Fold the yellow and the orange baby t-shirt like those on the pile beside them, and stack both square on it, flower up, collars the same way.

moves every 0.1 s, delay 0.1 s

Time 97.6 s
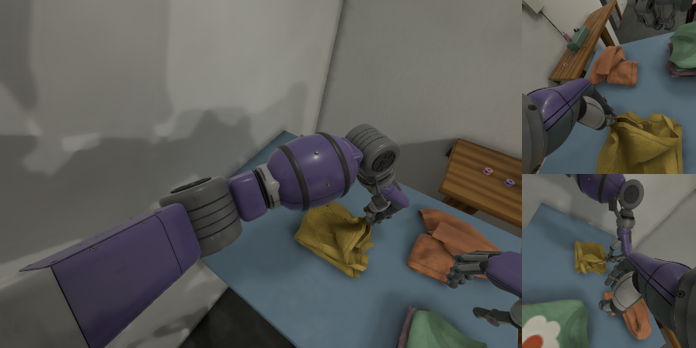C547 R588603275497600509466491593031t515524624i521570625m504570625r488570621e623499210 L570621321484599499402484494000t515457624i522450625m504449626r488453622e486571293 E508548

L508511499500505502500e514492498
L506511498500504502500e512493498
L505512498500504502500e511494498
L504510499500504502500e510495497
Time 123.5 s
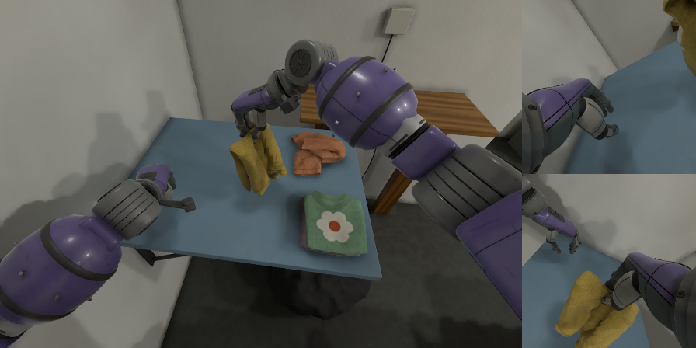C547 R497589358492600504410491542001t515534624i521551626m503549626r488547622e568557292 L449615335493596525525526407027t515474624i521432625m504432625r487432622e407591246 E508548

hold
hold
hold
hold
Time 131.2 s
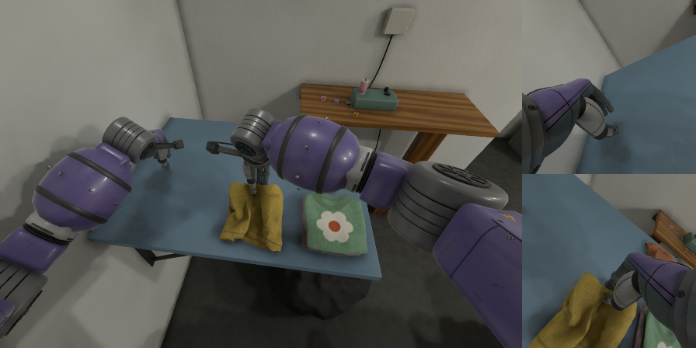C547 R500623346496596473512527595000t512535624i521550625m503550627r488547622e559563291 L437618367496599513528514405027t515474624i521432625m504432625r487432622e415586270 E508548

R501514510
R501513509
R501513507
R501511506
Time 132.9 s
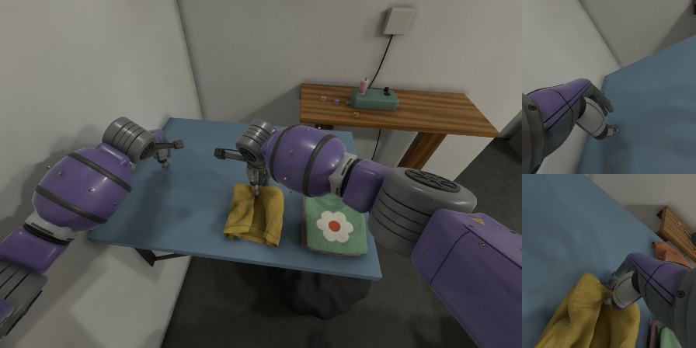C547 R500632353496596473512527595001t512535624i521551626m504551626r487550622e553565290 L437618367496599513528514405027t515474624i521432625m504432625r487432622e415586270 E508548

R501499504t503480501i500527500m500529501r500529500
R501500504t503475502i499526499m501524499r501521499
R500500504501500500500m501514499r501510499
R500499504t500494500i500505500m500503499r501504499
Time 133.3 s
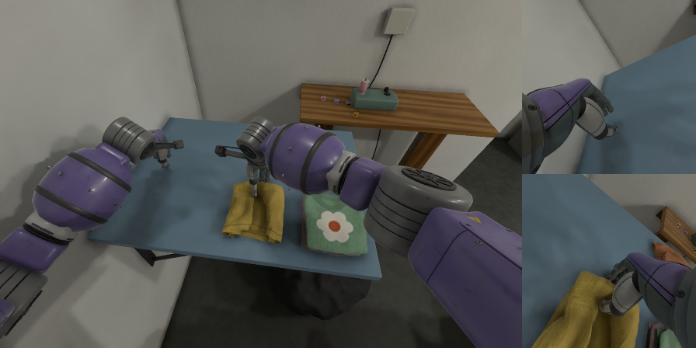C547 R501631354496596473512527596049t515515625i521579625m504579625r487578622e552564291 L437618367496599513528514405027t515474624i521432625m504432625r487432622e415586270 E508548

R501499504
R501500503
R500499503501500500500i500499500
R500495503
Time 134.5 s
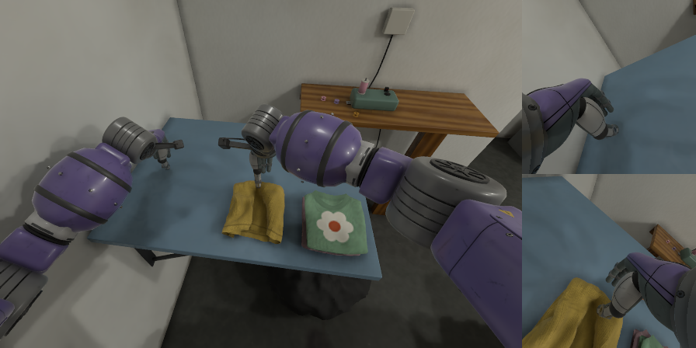C547 R504620356500599483501517599049t515514624i521579626m504579626r488580622e563561291 L437618367496599513528514405027t515474624i521432625m504432625r487432622e415586270 E508548

R520489492504490500500e533495495
R519493492503490500500
R518494494503490500500
R514498493502490501500
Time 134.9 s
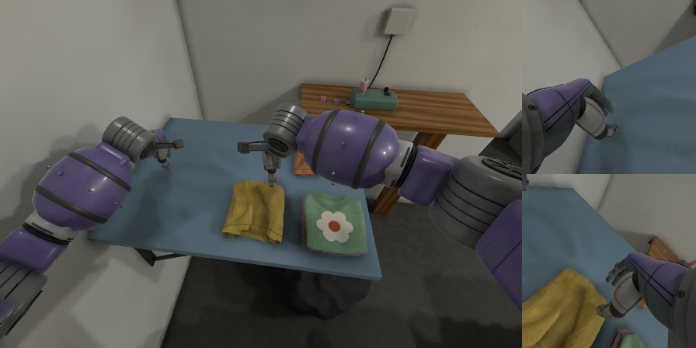C547 R512617353502599489486511598049t515514624i521579626m504579626r488580622e575559289 L437618367496599513528514405027t515474624i521432625m504432625r487432622e415586270 E508548

R512499494502491501500
R509500495501492500500
R508500495501493500500
R505500495500494500500
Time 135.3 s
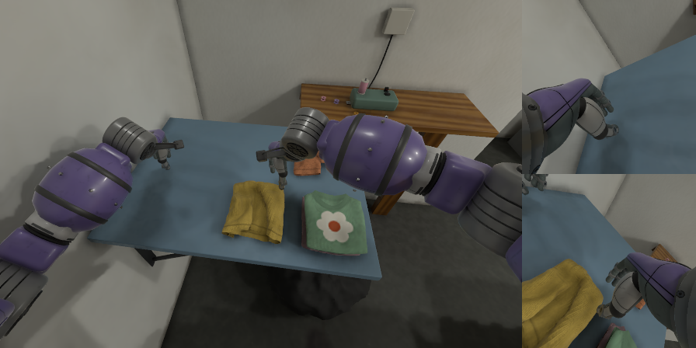C547 R516617351502600492474509596049t515514624i521579626m504579626r488580622e582559286 L437618367496599513528514405027t515474624i521432625m504432625r487432622e415586270 E508548

R505501496500495500500
R502500498
hold
hold
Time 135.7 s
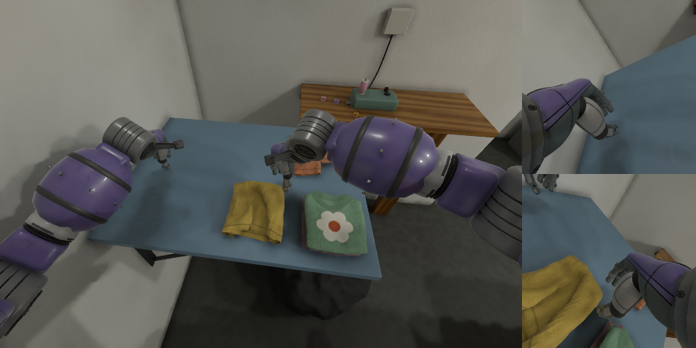C547 R518617350503600492470509595049t515514624i521579626m504579626r488580622e584559285 L437618367496599513528514405027t515474624i521432625m504432625r487432622e415586270 E508548

R496500498500501500500t500498500i500503500m500503500r500503500
R491500496501503500500t500495500i500505500m500505500r500505500
R487500494501505500500i500505500
R485500493501506500500
R484501492501507501500
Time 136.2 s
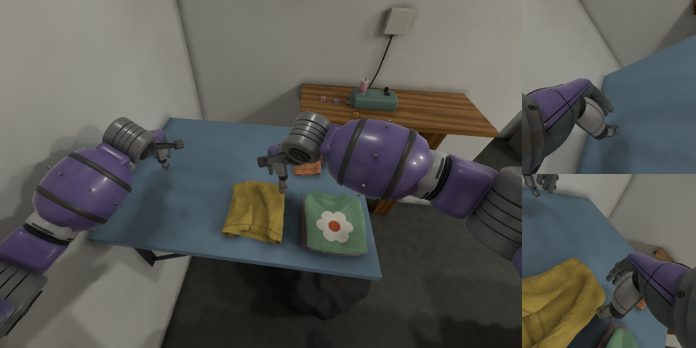C547 R514617348502600493475508596058t515510624i521584626m504583626r488584622e582561286 L437618367496599513528514405027t515474624i521432625m504432625r487432622e415586270 E508548

R482501490501508501500
R481500489502509500500e486503504
R480500489502509500500e484503505
R479501489502509500500
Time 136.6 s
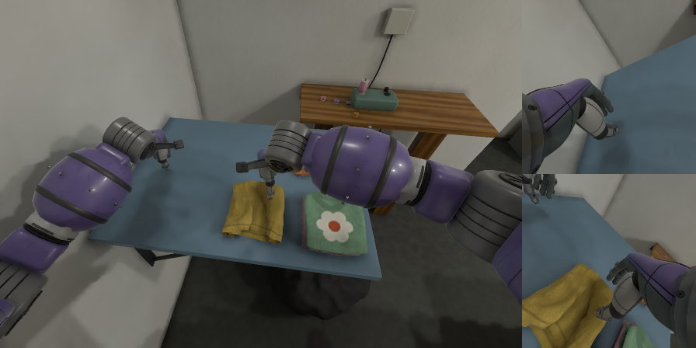C547 R506617344501600495486505599059t515510624i521584626m504584626r488584621e576562287 L437618367496599513528514405027t515474624i521432625m504432625r487432622e415586270 E508548

R479502487501510500500
R478502486502510500500
R478503485502509500500
R477506484502508500500
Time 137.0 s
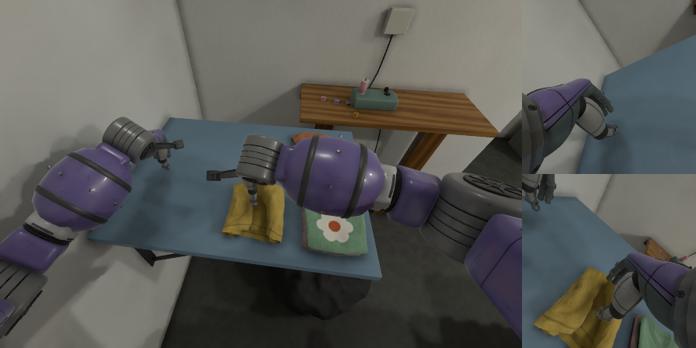C547 R497617339500600497500503600059t515510624i521584626m504584626r488584621e568566288 L437618367496599513528514405027t515474624i521432625m504432625r487432622e415586270 E508548

R478509484502507499500
R483512488501506499500
R489513492501506500500
R495515496e492506498
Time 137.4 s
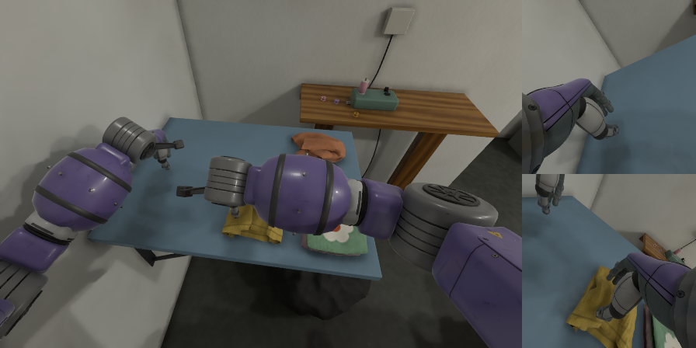C547 R489621333500600499510501599059t515510624i521584626m504584626r488584621e560570287 L437618367496599513528514405027t515474624i521432625m504432625r487432622e415586270 E508548

R498516498
R500517500
R500517500
R500517500
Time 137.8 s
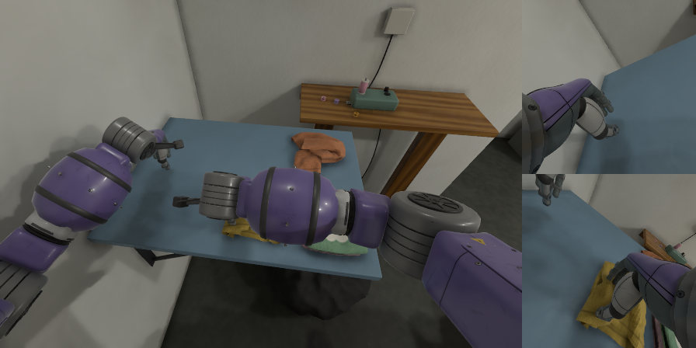C547 R489628332500600500513500599059t515510624i521584626m504584626r488584621e558573286 L437618367496599513528514405027t515474624i521432625m504432625r487432622e415586270 E508548

R500515499
R500509500
hold
Rm500501500
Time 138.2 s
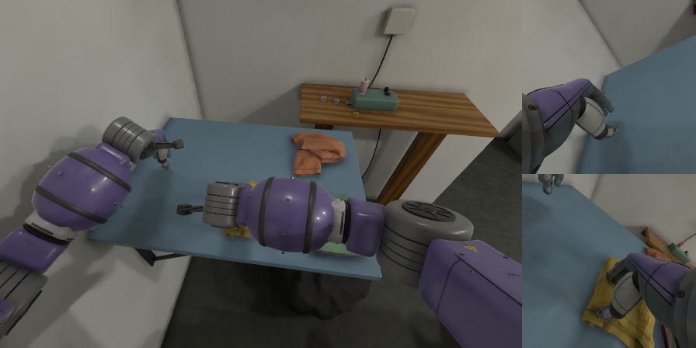C547 R488632332500600500513500599059t515510624i521584626m504584625r488584621e558575285 L437618367496599513528514405027t515474624i521432625m504432625r487432622e415586270 E508548

hold
R500501499
R500497499m501501500
R501492500
R501488500i500500499
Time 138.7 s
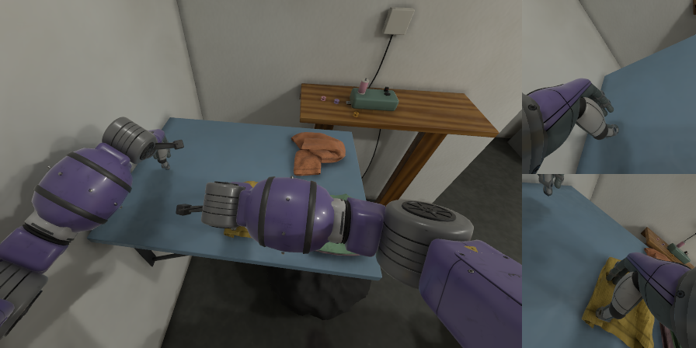C547 R488631332500600500513500599060t515509624i521584626m504584625r488584621e558574285 L437618367496599513528514405027t515474624i521432625m504432625r487432622e415586270 E508548

R501485501e503491505
R501484500
R502485500m499500500
R504487499i500500501
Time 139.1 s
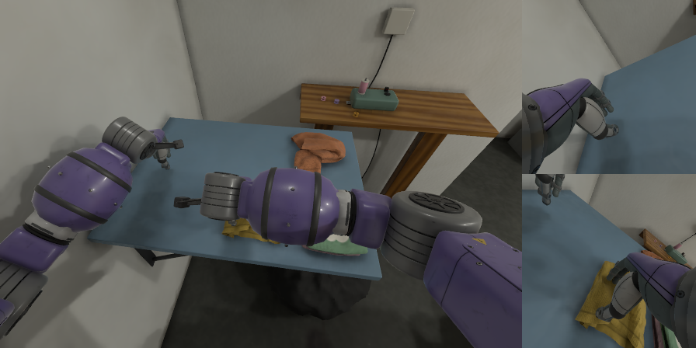C547 R489625332500600500512500599060t515509624i521584625m504584625r488584621e559571287 L437618367496599513528514405027t515474624i521432625m504432625r487432622e415586270 E508548

R507490499
R513492498
R519493498
R523494497
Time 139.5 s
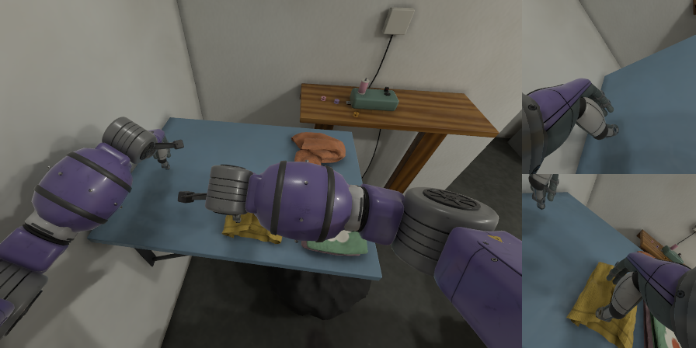C547 R494621331500600500512500599060t515509624i521584626m504584625r488584621e565570287 L437618367496599513528514405027t515474624i521432625m504432625r487432622e415586270 E508548

R525496497e524496497
R525499497e524496496
R524501497e523498494
R524504497e522500492
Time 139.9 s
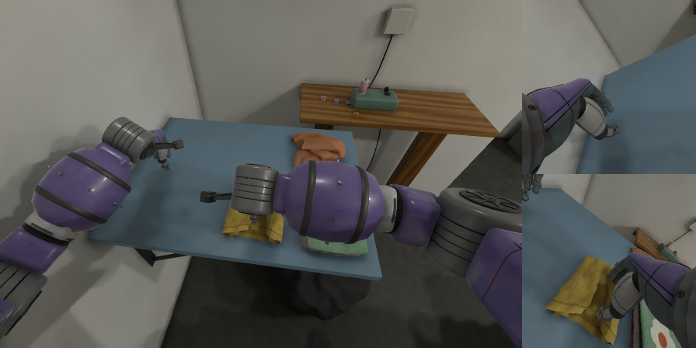C547 R504620330500600500513500599060t515509624i521584626m504584625r488584621e575569285 L437618367496599513528514405027t515474624i521432625m504432625r487432622e415586270 E508548

R522507497e520501492
R516510498e513502493
R509511498e507503495
R504512499
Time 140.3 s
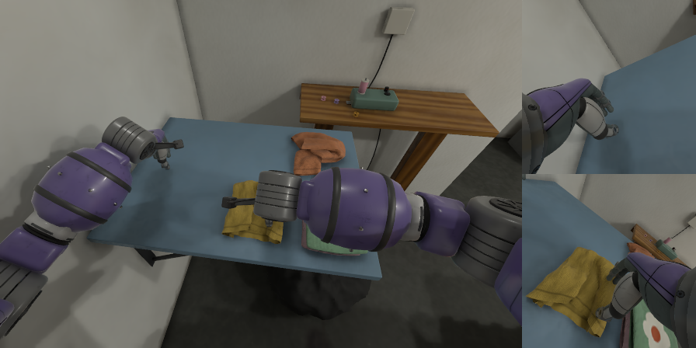C547 R511623329500600500512500599060t515509624i521584626m504584625r488584621e581569282 L437618367496599514528514405027t515474624i521432625m504432625r487432622e414586270 E508548

R502514499
R501514500
R500514500
R500514500
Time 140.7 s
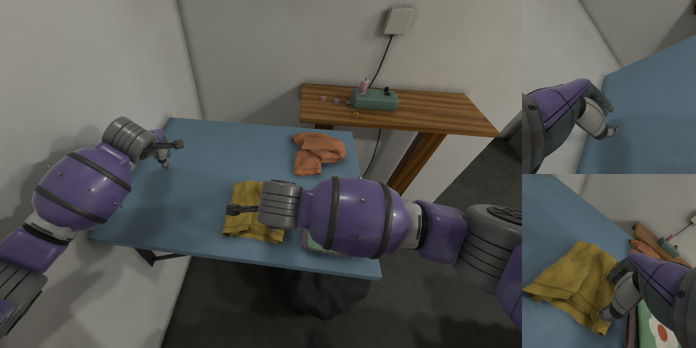C547 R512629329500600500513500599060t515509624i521584626m504584625r488584621e581572280 L437618367496599513528514405027t515474624i521432625m504432625r487432622e415586270 E508548

R499512500
R500507500
R500504500
hold
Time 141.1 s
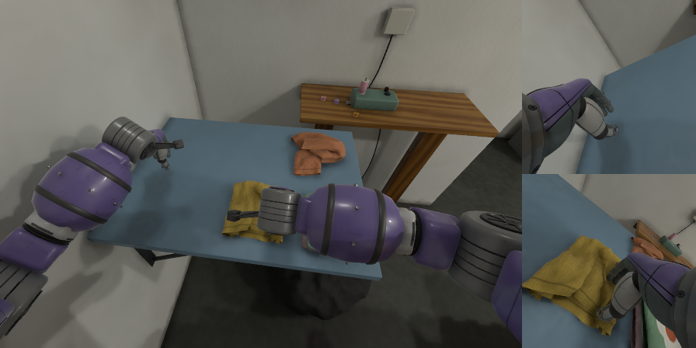C547 R512632329500600500512500599060t515509624i521584626m504584625r488584621e580574280 L437618367496599513528514405027t515474624i521432625m504432625r487432622e415586270 E508548

Rm501500501
hold
R500500500t500504500i500497500m500497501r500496500 L502500500t500506500i500495500m500495500r500494500
R500497500t501515499i500493499m500496499r500494500 L506500499499502499500t500511500i500490500m500489500r500489500
R500494500t502530495i500484498m500492498 L510500498498503499500t500512500i500488500m500488500r500488500
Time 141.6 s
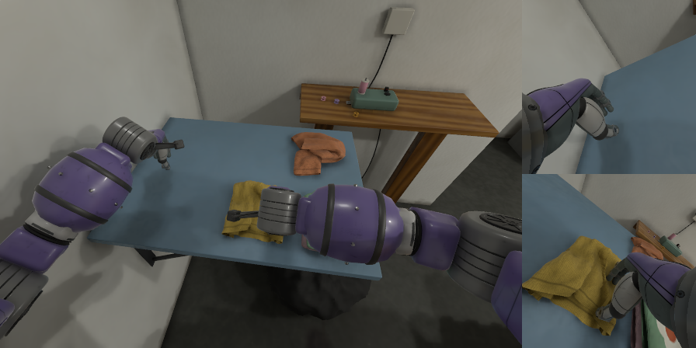C547 R512632329500600500512500599053t515514624i521581625m504582625r488581622e580573280 L438618367497599513528513405036t515479624i521427625m504427625r487427622e415586270 E508548

R501491500499499501500t503536490i499479496m500488497r500495500 L512500498498504499500i500492500
R501489501t501523494i499485498m500489499r500493500 L514500498498504498500
R500489501500499501500t500504499i500494499m500492500r500490500e505492503 L516500497498505498500
R500489501500499502500t497472507i501514503m500506502r500501500 L517500497498506498500
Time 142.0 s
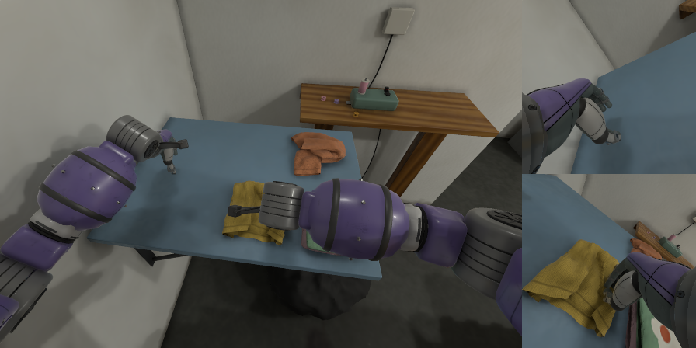C547 R512628329499600500511501599005t517545618i520562623m504569623r488573622e581571280 L444618366500599510522510403052t515486624i521420625m504419625r487419622e416587271 E508548

R501489502499498502500t498468507i501518503m500511502r500508500 L518500497497506497500
R501491502 L516500497498505497500
R500495502 L509500498
hold
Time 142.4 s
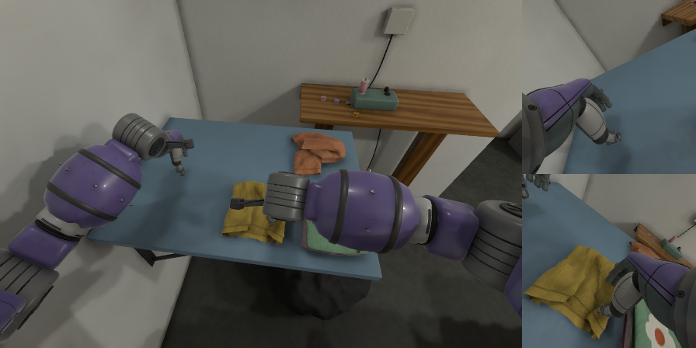C547 R512625330497600499510502600049t515515625i521579626m504579625r488580622e583569281 L450618365503600508516507402052t515487624i521420625m504419625r487419622e417587272 E508548

L500500500
R500500500
R501499501 L503500500500501500500
R501497504500499501500 L507500499499502499500
R501496506499498502500 L511500498498503498500
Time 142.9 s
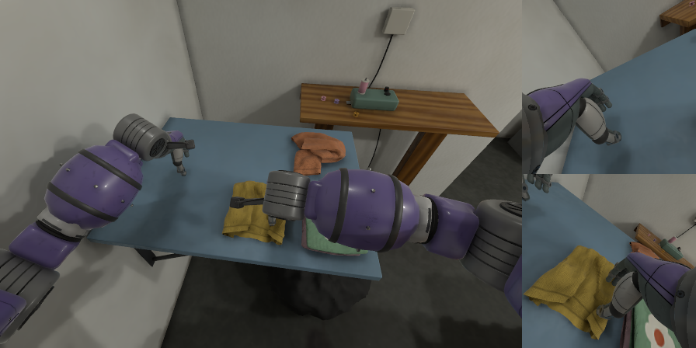C547 R512624330497600499509502600052t515513625i521580626m504580625r488581622e583569281 L451618365504600508515507401052t515487624i521420625m504419625r487419622e418587272 E508548

R502496507499498503500 L513500497498504498500
R502495509499498503500 L515500497498505498500
R502494510499498504500 L517500497498506498500
R502495511499498504500 L519500497497506497500
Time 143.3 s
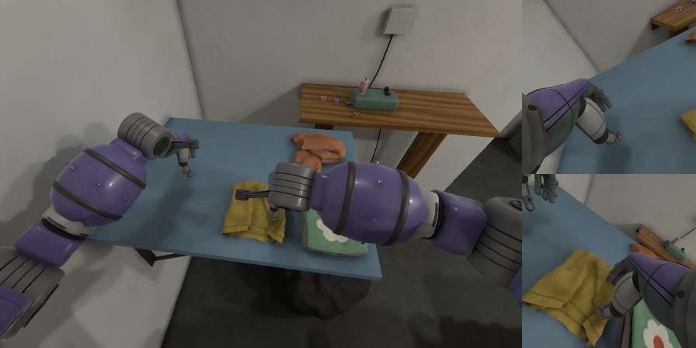C547 R512622334493600497506503600052t515513625i521580626m504580625r488581622e585567281 L456618363507600504509504400052t515487624i521420625m504419625r487419622e419587273 E508548

R503496511499498504500 L520500496497507497500
R503496512499497504500 L522500496497507497500
R503496513499497504500 L522500496497507497500
R502497513499497504500 L522500496497507497500
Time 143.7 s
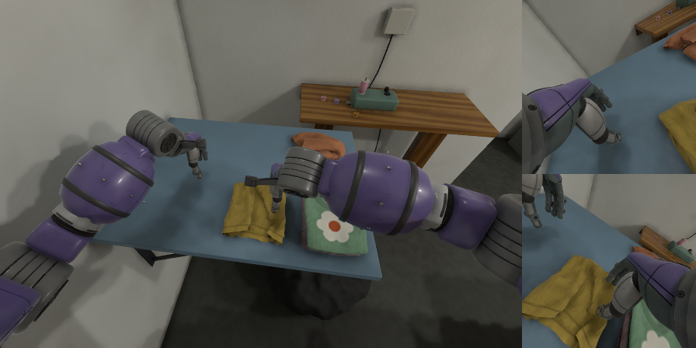C547 R513620338487599495502506600052t515513625i521580626m504580625r488581622e587566281 L465618362511599499499499400052t515487624i521420625m504419625r487419622e422588275 E508548

R502499514499497504500 L522500495497508497500
R503500513498497504500 L523501495497508497500
R503500514498498504500 L523502496496508496500
R502501514499498504500e499495503 L523503496496508496500
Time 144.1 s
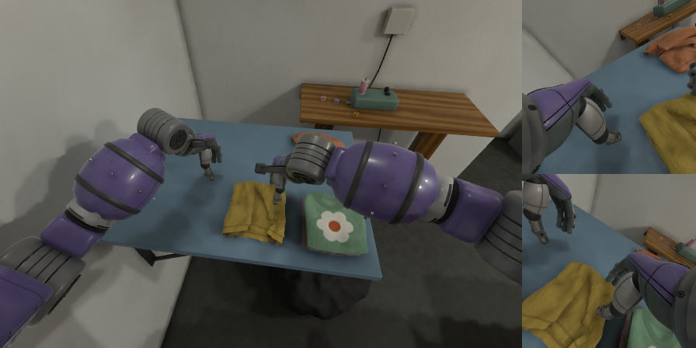C547 R514620344482598492498508600052t515513625i521580626m504580625r488581622e587565281 L475618360515599493488495401052t515487624i521420625m504419625r487419622e426588277 E508548

R501502513499498503500 L521504496497508497500
R502501512499498503500 L520505496498507497500
R501502511 L519505496498507497500
R501503510500499502500 L517505496498506497500
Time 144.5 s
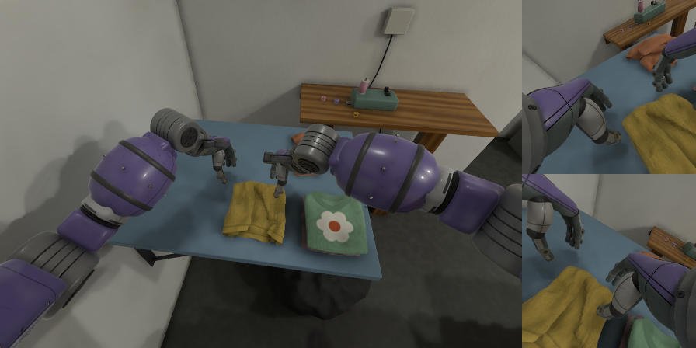C547 R515620349478597490494509599052t515513625i521580626m504580625r488581622e586564283 L484620358519597487477492403052t515487624i521420625m504419625r487419622e430588279 E508548

R501503509499498502500 L515505497498506497500
R501503508 L513504497498505498500
R500503507500499502500 L511503498498504498500
R500502505 L508502498499503499500
